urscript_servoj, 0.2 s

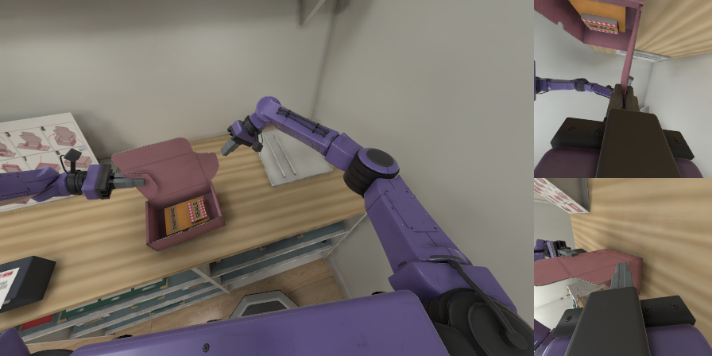R joints 84 13 97 54 -35 -75 30, 620 73 992, -5 75 -66, 36 -60 -72, 0. L joints 137 44 -8 85 67 -92 75, 518 333 999, 19 -92 -34, 98 20 0, 8. Torso joints 739. Base. Head -8 52. Camera 125 -10 1448, 61 -8 -79, -14 -99 0
servoj([1.4610, 0.2215, 1.6972, 0.9468, -0.6184, -1.3049, 0.5207]) # right
rq_move(255) # right
servoj([2.3972, 0.7756, -0.1357, 1.4842, 1.1641, -1.6057, 1.3089]) # left
rq_move(233) # left
set_torso([0.739])
set_base([0.000, 0.000, 0.0000])
set_head([-0.1378, 0.9086])

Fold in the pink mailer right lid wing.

servoj([1.4567, 0.1241, 1.6873, 0.8897, -0.6225, -1.2306, 0.4920]) # right
rq_move(254) # right
servoj([2.3982, 0.7757, -0.1368, 1.4854, 1.1638, -1.6043, 1.3071]) # left
rq_move(243) # left
set_base([0.000, 0.000, -0.0003])
